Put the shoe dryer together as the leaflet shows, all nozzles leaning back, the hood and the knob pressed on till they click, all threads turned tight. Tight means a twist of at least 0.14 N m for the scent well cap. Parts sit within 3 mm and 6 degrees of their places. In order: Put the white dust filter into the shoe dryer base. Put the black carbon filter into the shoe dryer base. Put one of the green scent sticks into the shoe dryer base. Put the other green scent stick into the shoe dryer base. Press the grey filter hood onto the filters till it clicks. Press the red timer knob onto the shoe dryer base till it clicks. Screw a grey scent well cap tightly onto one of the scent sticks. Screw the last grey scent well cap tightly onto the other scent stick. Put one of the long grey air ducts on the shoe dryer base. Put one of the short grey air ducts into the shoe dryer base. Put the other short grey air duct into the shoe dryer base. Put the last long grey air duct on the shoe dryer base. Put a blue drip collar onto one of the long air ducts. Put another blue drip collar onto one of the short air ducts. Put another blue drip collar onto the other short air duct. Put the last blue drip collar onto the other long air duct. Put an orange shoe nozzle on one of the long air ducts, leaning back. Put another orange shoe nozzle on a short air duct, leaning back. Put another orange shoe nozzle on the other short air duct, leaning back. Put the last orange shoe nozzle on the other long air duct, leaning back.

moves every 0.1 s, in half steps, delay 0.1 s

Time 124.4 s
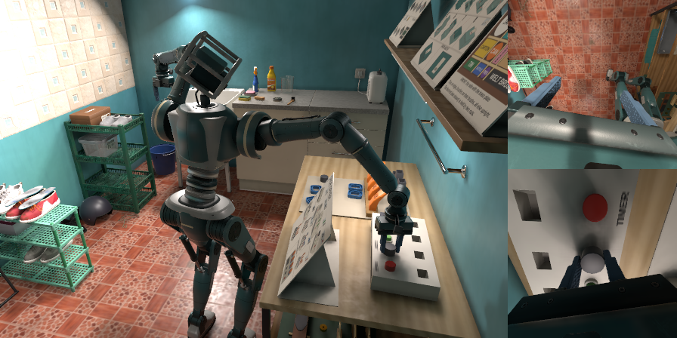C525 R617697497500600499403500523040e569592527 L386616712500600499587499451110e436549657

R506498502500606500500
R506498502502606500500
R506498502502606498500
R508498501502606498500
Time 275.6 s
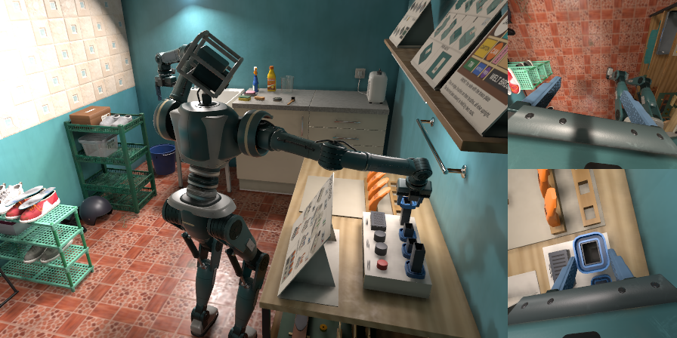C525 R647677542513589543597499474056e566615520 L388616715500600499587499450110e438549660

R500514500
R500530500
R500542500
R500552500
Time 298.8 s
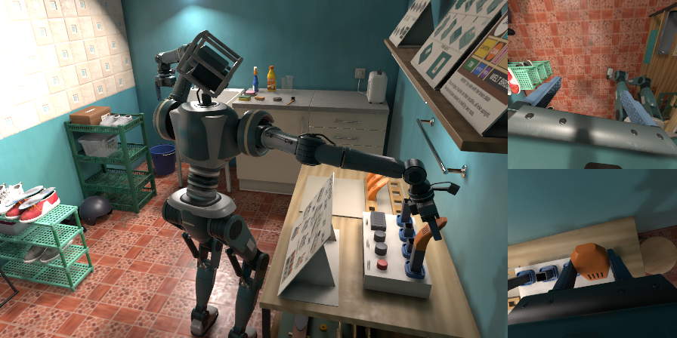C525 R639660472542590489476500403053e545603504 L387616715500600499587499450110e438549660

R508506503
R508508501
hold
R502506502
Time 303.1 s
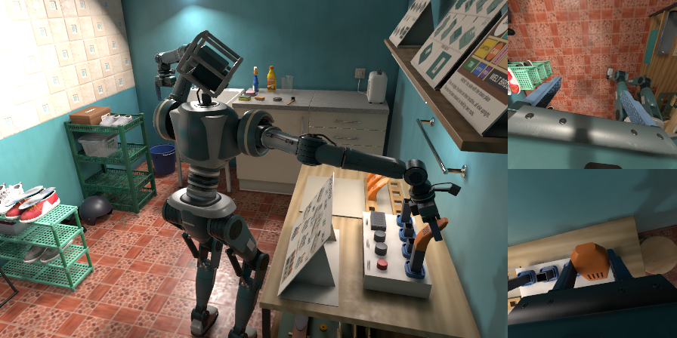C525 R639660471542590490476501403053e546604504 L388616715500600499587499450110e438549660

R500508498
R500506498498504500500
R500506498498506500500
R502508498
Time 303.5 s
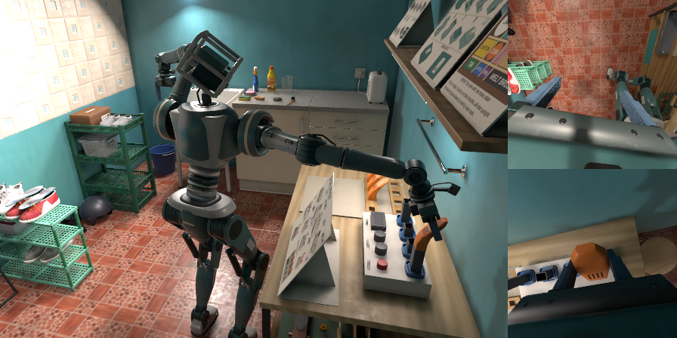C525 R639660471542590489475500403053e545603504 L388616715500600499587499450110e438549660

R502508498500496502500
R500506500500492502500
R502506500500496500500
R502508498500502500500
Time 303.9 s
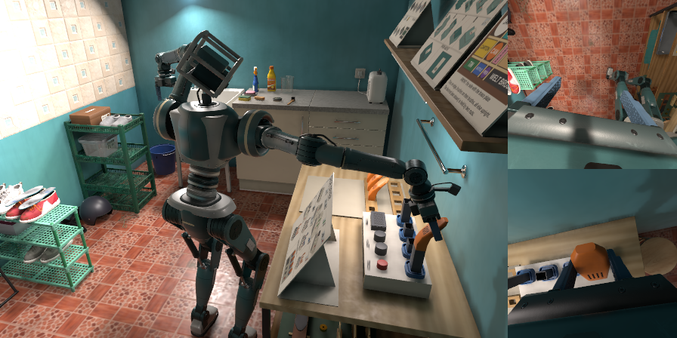C525 R639660472542590490477500403053e546603504 L388616715500600499587499450110e438549660

R502508498500506500500
R504506498
R504506496500498500500
R502506498500494500500
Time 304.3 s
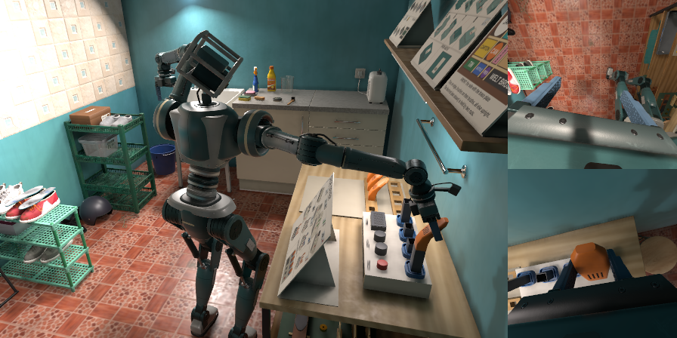C525 R639660471542590490475500403053e546603504 L388616715500600499587499450110e438549660

hold
R498508498
R498508496498504500500
R498506496498506500500
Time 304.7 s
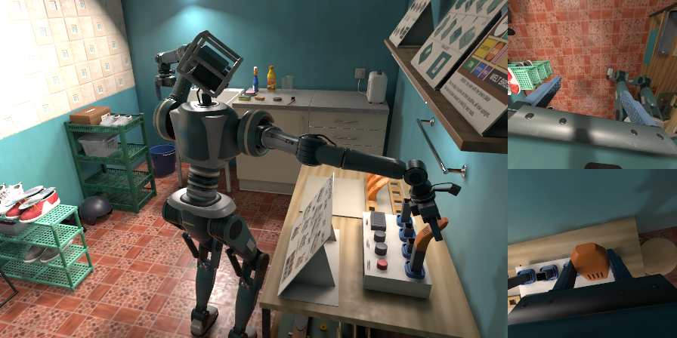C525 R639660471542590490477501403053e546604504 L388616715500600499587499450110e438549660

R500506496500502500500
R500508496500494502500
R498508498498492502500
R498506500498498500500
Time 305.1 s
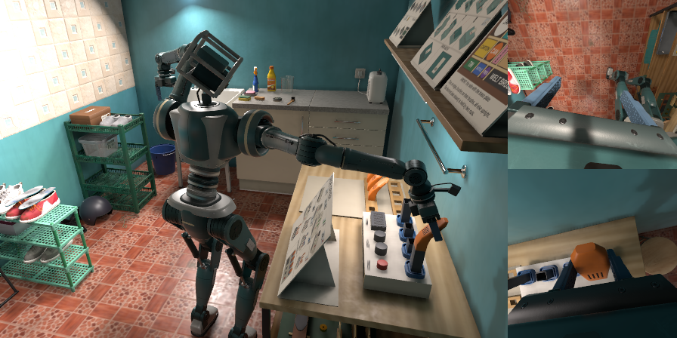C525 R639660471542590491477501403053e546603504 L388616715500600499587499450110e438549660

R500508500498504500500
R500508500498504502500
R500506500500504502500
R502506500500502502500
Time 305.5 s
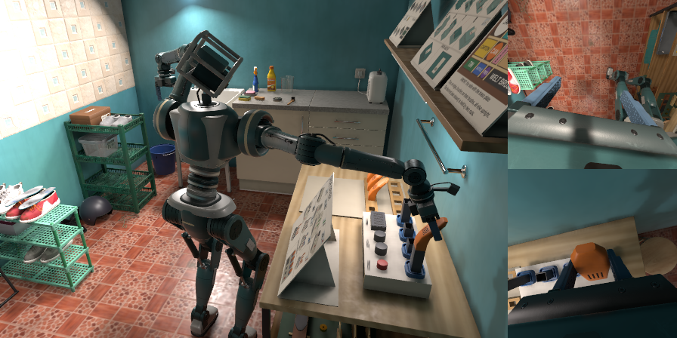C525 R639660471542590489475500403053e545603504 L388616715500600499587499450110e438549660

R502508502500496502500
R502508502500492500500
R504506500500496500500
R504506498500502500500
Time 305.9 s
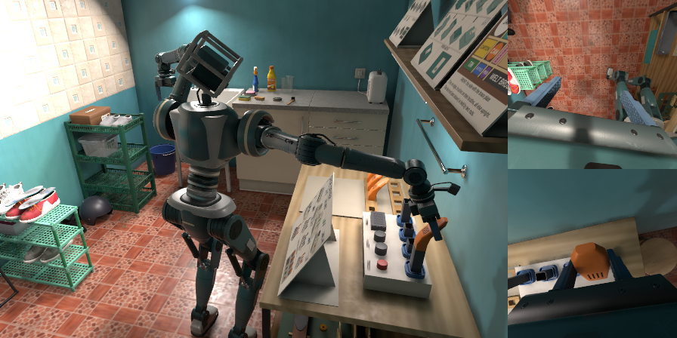C525 R639660472542590490477500403053e546603504 L388616715500600499587499450110e438549660

R504508498500506500500
R502508496
R502506496500498500500
R500506496500492500500
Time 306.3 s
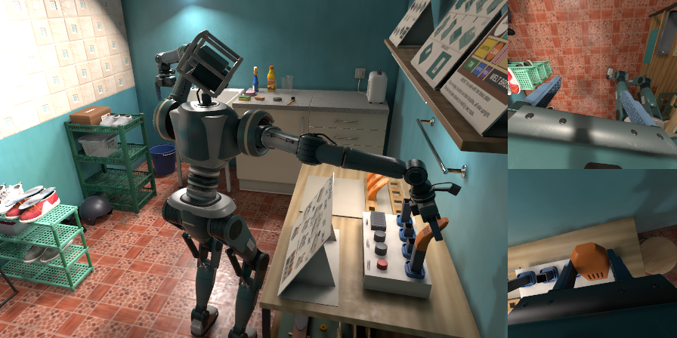C525 R639660471542590489475500403053e546603504 L388616715500600499587499450110e438549660

R500508496
R500508496500502502500
R497508494498506502500
R497508494
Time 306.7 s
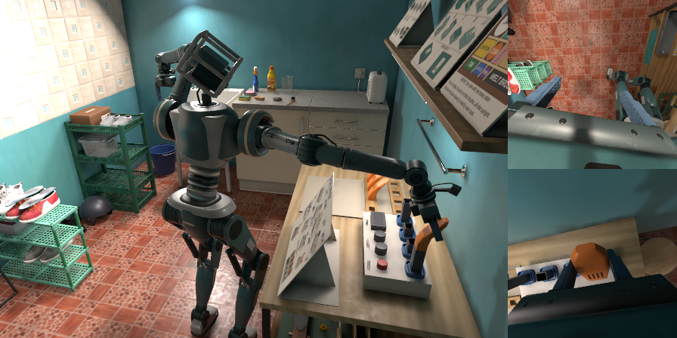C525 R639660471542590490475501403053e546603504 L388616715500600499587499450110e438549660

R498506496498500500500
R498506496498494500500
R498508496
R497508494498500502500
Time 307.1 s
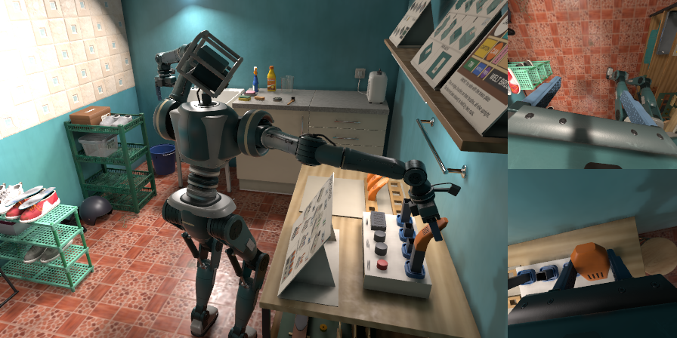C525 R639660471543590491477501403053e546603504 L388616715500600499587499450110e438549660

R496508496498504502500
R496506496498504502500
R498508498498504502500
R498508500498498502500
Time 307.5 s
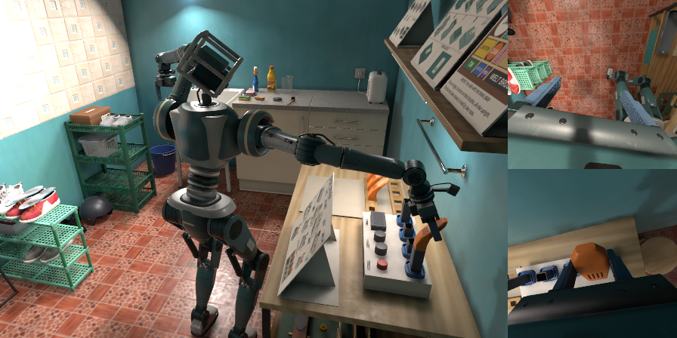C525 R638660471543590490475501403053e545603503 L388616715500600499587499450110e438549660

R498508504498492502500
R500506502
R500508500500500502500
R502508500500504502500
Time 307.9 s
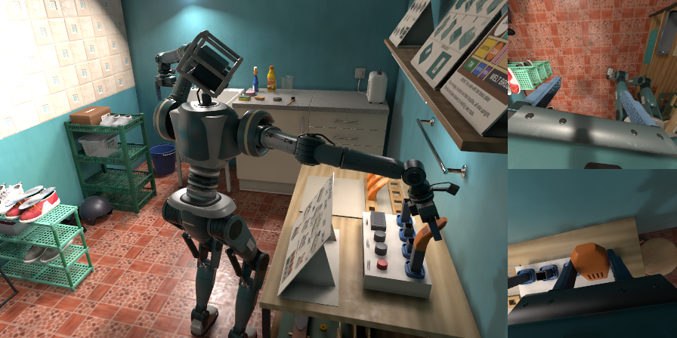C525 R639660472543590490477501403053e545603503 L388616715500600499587499450110e438549660

R502508502500506502500
hold
hold
hold
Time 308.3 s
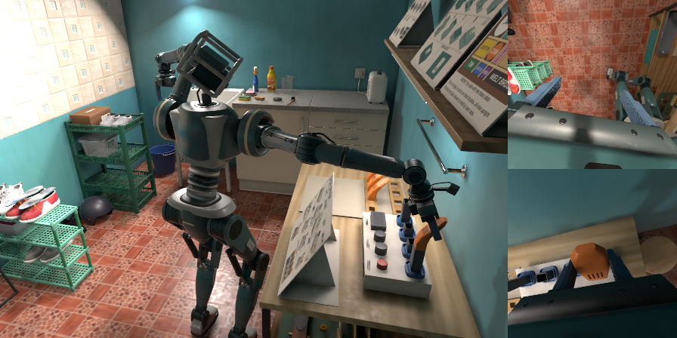C525 R639660472542590489474500403053e545602504 L388616715500600499587499450110e438549660

R502502500500500500500
hold
hold
R500502500
R500500500
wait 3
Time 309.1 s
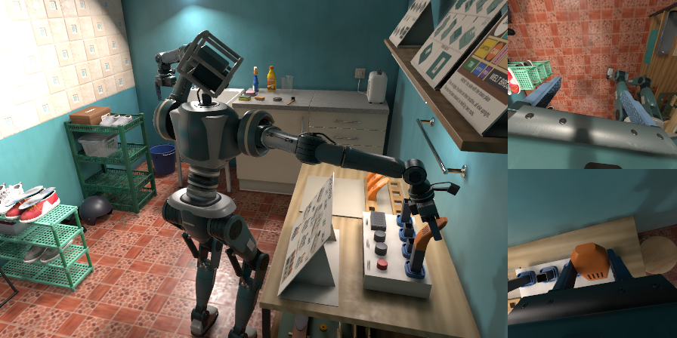C525 R639660472542590489474500403053e545602504 L388616715500600499587499450110e438549660

hold
R500500500500500500510
R500500500500500500509
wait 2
R500492500500498500500
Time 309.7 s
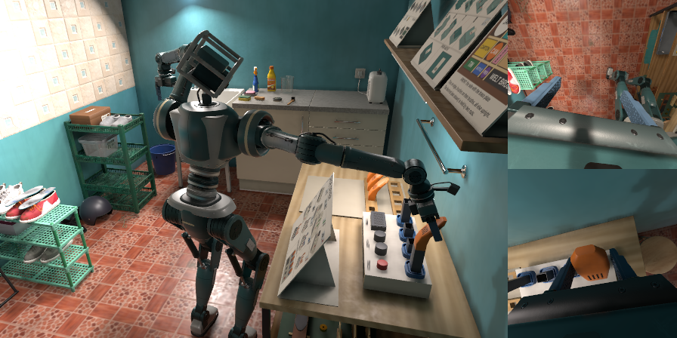C525 R639660472542590489474500403062e545602504 L388616715500600499587499450110e438549660

R500478500500496502500
R500454500
R500428500500498500500
R499426514
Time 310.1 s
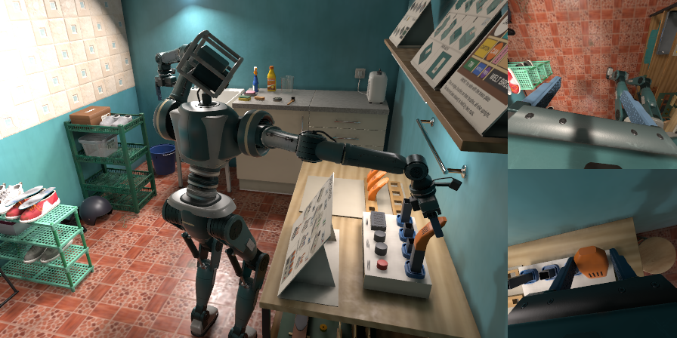C525 R639654472541590490476500403062e546600504 L388616715500600499587499450110e438549660

R499442538
R500474566
R498506589502500502500
R497526603502500504503e486478501
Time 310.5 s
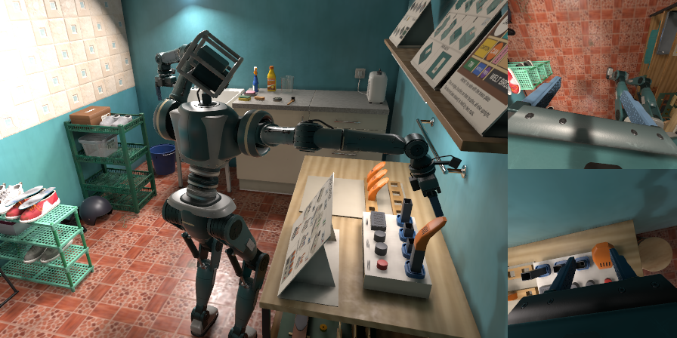C525 R639643483542590490476500403062e542590505 L388616715500600499587499450110e438549660

R497532605e494482505
R497532605500500502504e503482508
R497530605
R499532606
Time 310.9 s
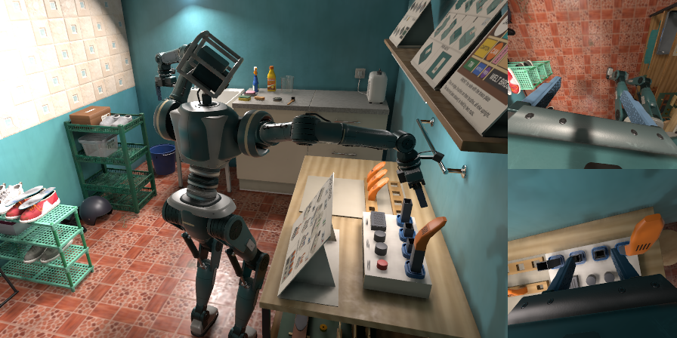C525 R638649506540591490476500403066e542585507 L388616715500600499587500450110e438548660

R499532604502500502500
R497530603502500504500
R497530603e536502523
R499530604500498502503e538508523
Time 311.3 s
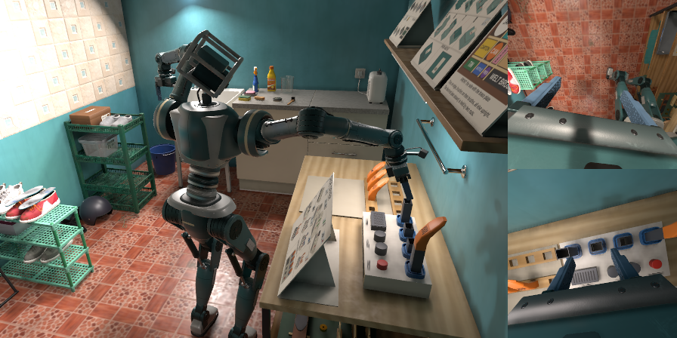C525 R637656529539592491476500403066e549583512 L388616715500600499587499450110e438549660

R499530604e542512526
R497530603500500502500e545518528
R497532605
R499530602
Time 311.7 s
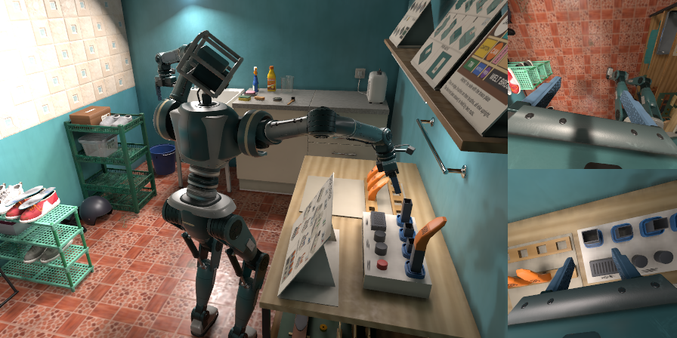C525 R637663553538592491477500403069e559587518 L388616715500600499587499450110e438549660

R499530602502498502500
R498528597
R499524582500500502500
R499518560
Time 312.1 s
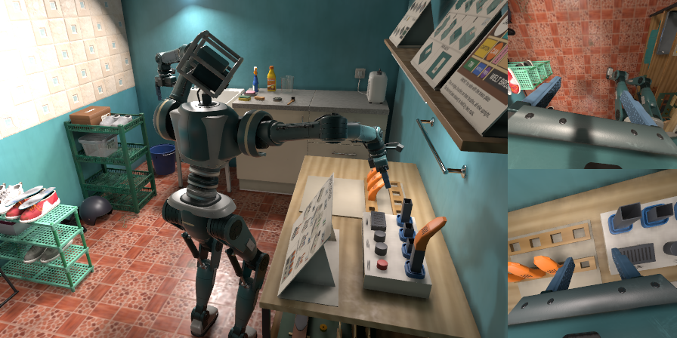C525 R636669573537593492477501403069e567594524 L388616715500600499587499450110e438549660

R499512538
R500504520
hold
R500500502
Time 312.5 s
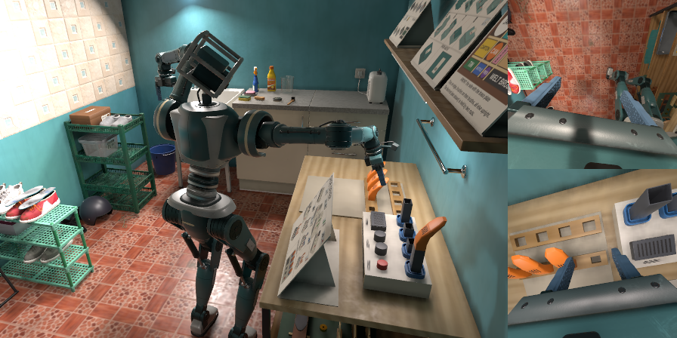C525 R636672582536593492477500403069e572601529 L388616715500600499587499450110e438549660

hold
hold
R508498499
R514496499500502500500
R510498499
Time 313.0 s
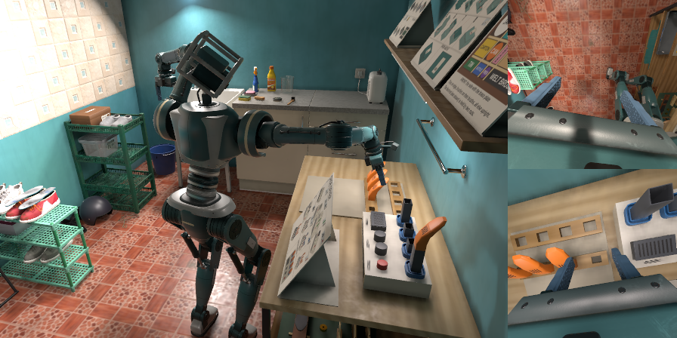C525 R637671582536593492477501403069e572602529 L388616715500600499587499450110e438549660

hold
hold
R500500500 B501500500
B509502500
B524506500
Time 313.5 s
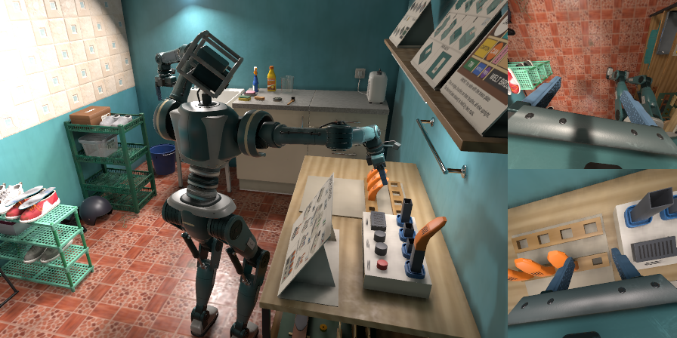C525 R638671582536593492476501403069e573602531 L388616715500600499587499450110e438549662

B538509500
B545510500
B542509500
B532507500
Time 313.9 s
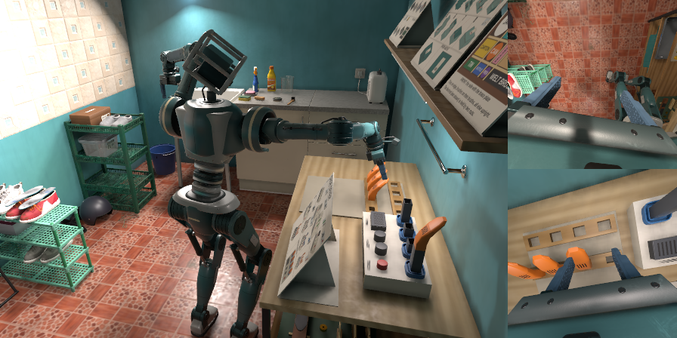C525 R643671599536593491476500403069e578602548 L393616732500600499587499450110e443549679

B516504500
hold
hold
hold
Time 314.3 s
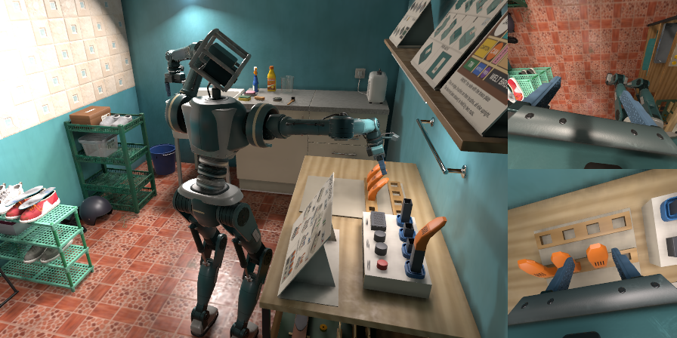C525 R645671605536593491476500403069e579602552 L395616738500600499587499450110e444549683

hold
hold
hold
R500512498
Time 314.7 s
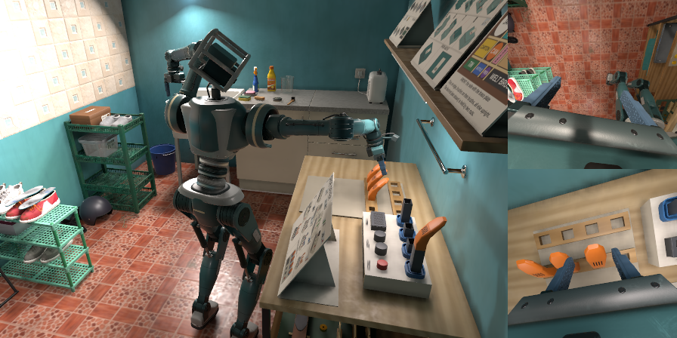C525 R645671605536593492476501403069e579602552 L395616738500600499587499450110e444549683

R502524498
R502532498
R500536498
R500528500
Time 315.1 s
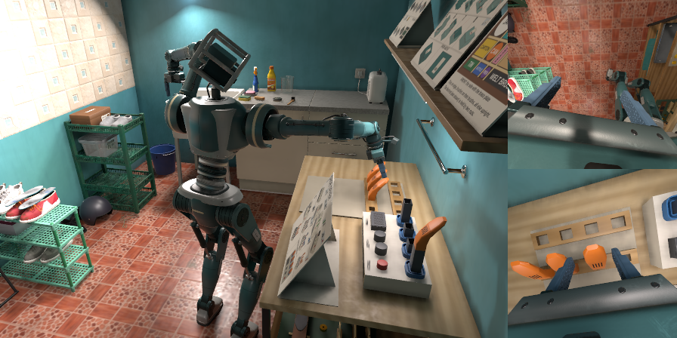C525 R645677604536593492476500403069e580604553 L395616738500600499587499450110e444549683

R500516500
hold
R500502500
hold
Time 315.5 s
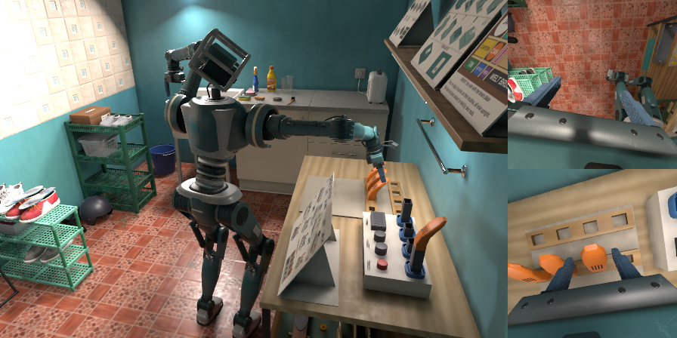C525 R645680604536593492476501403069e580604553 L395616738500600499587499450110e444549683

hold
R498510498
R498524498500502500500
R500536500
R500540500
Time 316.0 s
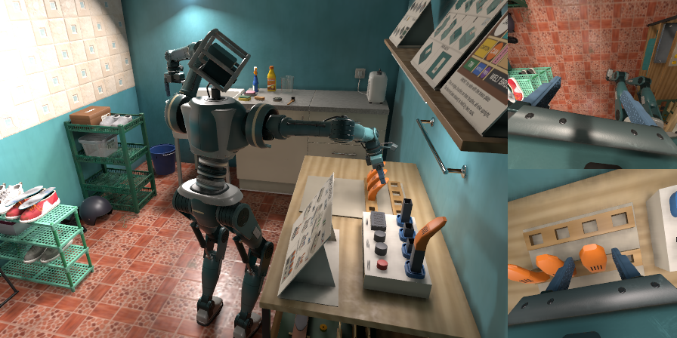C525 R645683604536593491475500403069e581605554 L395616738500600499587499450110e444549683

R500540500500500498500
R500538500
R500528500
R500514500
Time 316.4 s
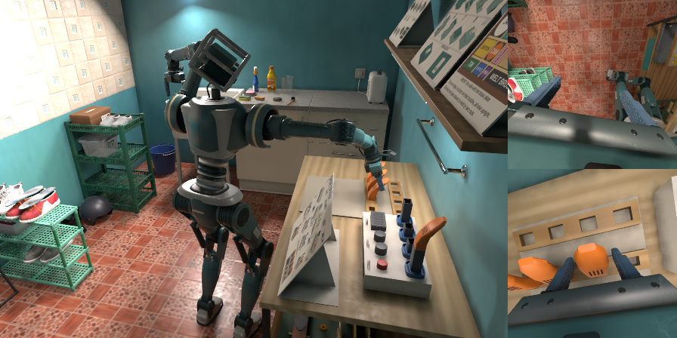C525 R645692604537593491475501403069e582608556 L395616738500600499587499450110e444549683

R500508500
hold
R500500500
R500498500500500500460
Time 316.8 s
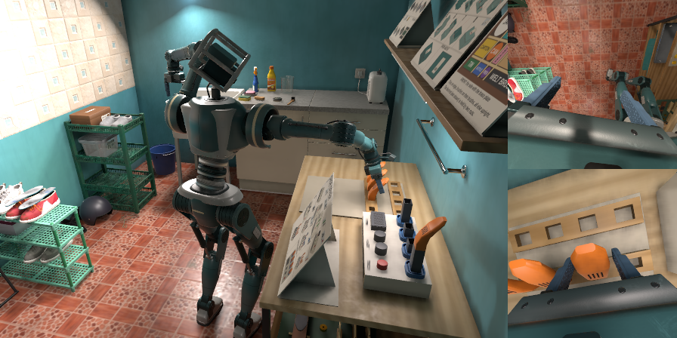C525 R645694604537593491475501403069e582609556 L395616738500600499587499450110e444549683

R500498500500500500460
R500500502500500500460
R500500502500500500460
R500500500500500500490
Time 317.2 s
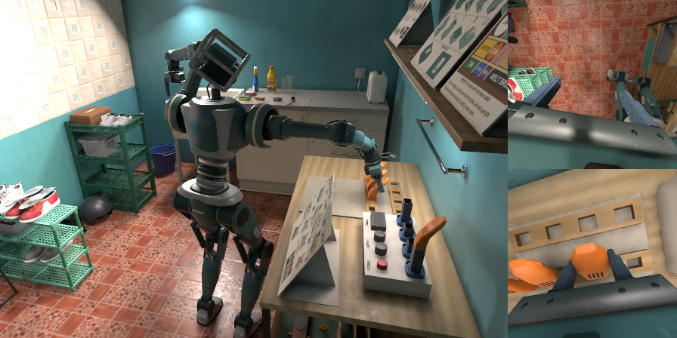C525 R645694604537593491475500403053e582609556 L395616738500600499587499450110e444549683

R500500500500500500490
R500500500500500500490
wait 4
R500484500
R498464500
R498442500
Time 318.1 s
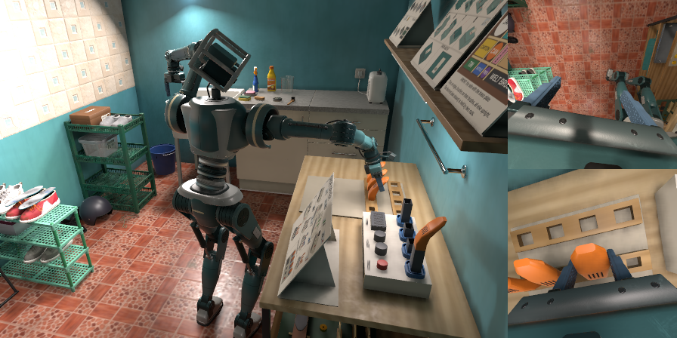C525 R645690604537593491475500403053e582608555 L395616738500600499587499450110e444549683

R500426498
R500416482
R499414462
R498432434
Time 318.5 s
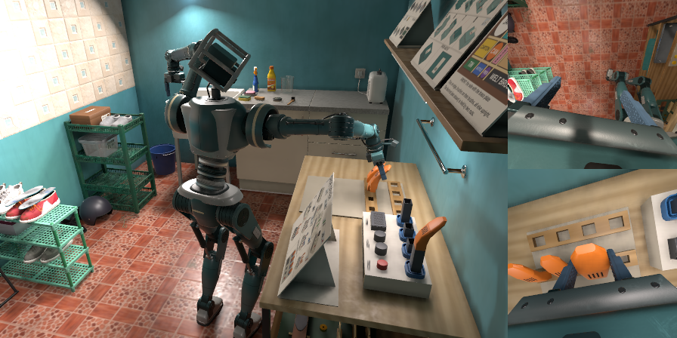C525 R645675602537592491475501403053e579602552 L395616738500600499587499450110e444549683

R500454408e452442460
R499468398e448450460
R499472394500502498500e447456464
R499470394e447464466
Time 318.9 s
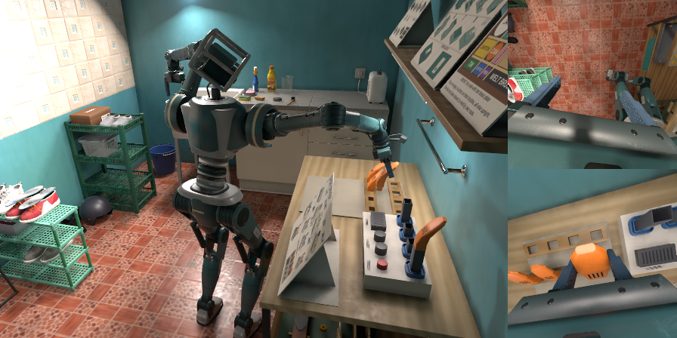C525 R645664578538592491475501403053e566587542 L395616738500600499587499450110e444549683

R499470396e451476468
R499470394500500498500
R499470394
R499470396498500498500
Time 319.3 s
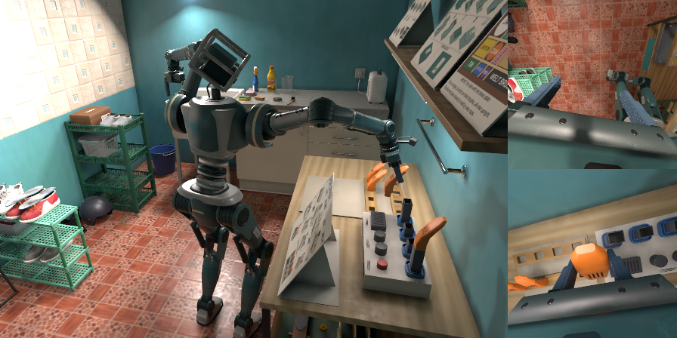C525 R645657555539592491475501403053e556582535 L395616738500600499587499450110e444549683

R499470396
R499470396500500498500
R499470396
R499470396500502498500e478520480
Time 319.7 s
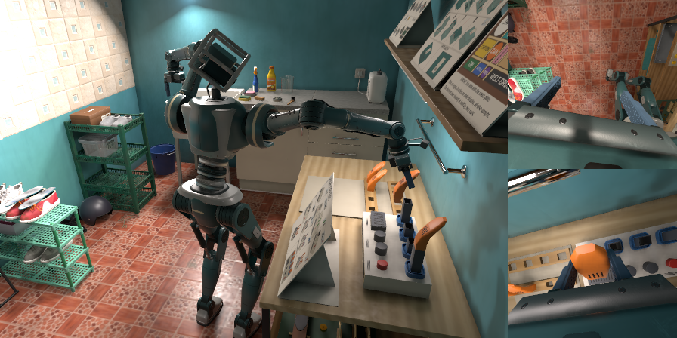C525 R644650532540591490475501403053e549584530 L395616738500600499587499450110e444549683

R499470396498502498500e486524483
R499470396498500498500
R499474398
R500496402500500498500
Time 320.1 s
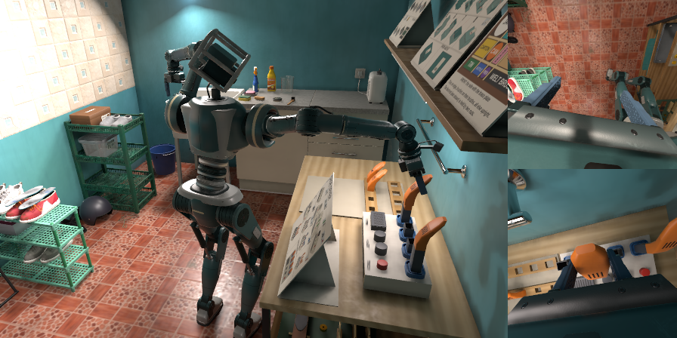C525 R644644508541591490474501403053e547589527 L395616738500600499587499450110e444549683

R501528414
R502560448498500498500
R502578482
R500572498
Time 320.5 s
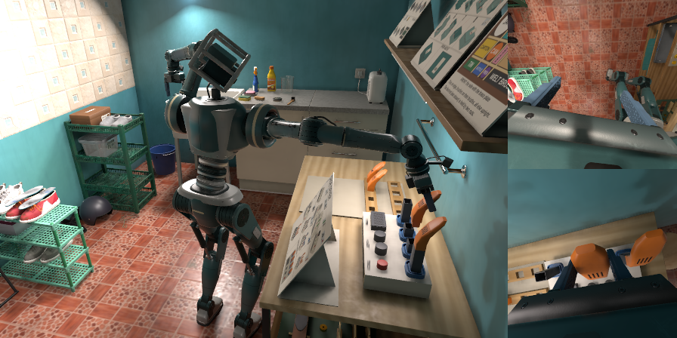C525 R644655496542590490475501403053e550598526 L395616738500600499587499450110e444549683

R500558502
R500540502
R500522500
R498508500
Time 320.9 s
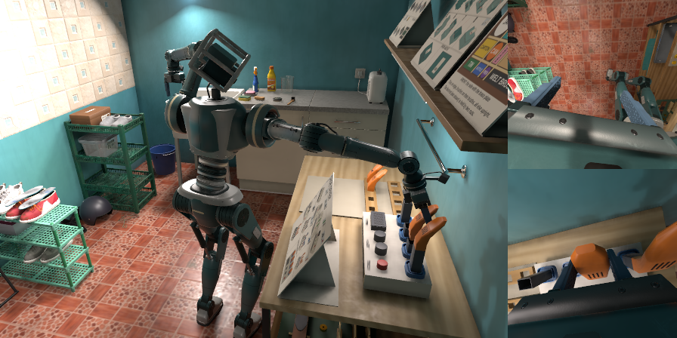C525 R644664496542590489475500403053e551601526 L395616738500600499587499450110e444549683

hold
R500500500
hold
R500500500
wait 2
R500500498
hold
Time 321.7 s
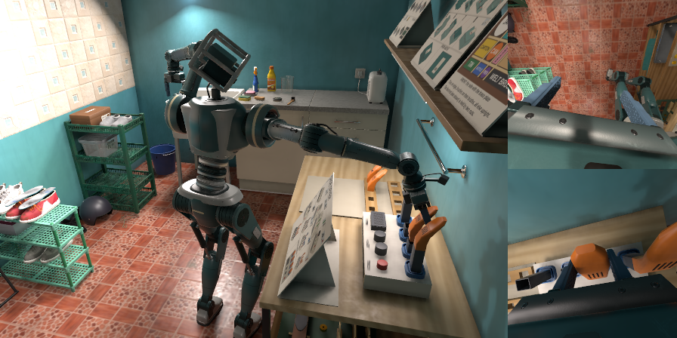C525 R644665496542590489475500403053e551602526 L395616738500600499587499450110e444549683

hold
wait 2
R502504502500500502500
R502508502
R500510502
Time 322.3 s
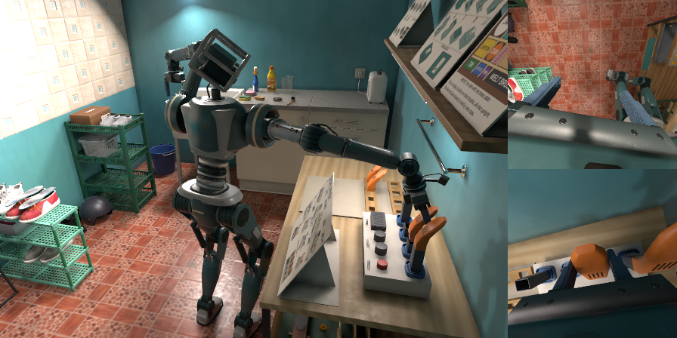C525 R645665496541591489474500403053e552602526 L395616738500600499587499450110e444549683

R500510500
R500510500
R500512500
R500516500
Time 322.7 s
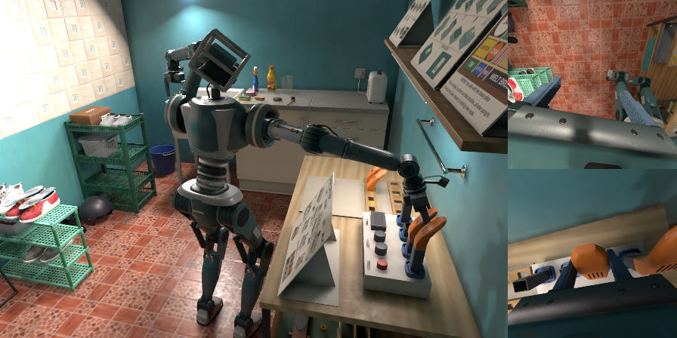C525 R644667496541590489474500403053e552603526 L394616738500600499587499450110e444549683

R502496500
R500486500
hold
hold
